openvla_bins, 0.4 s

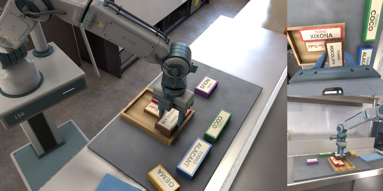R 85 67 778, 2 69 72, 81 41 -41, 56. Camera 680, -1 -69 -72

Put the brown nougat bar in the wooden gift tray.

128 133 133 128 128 128 107
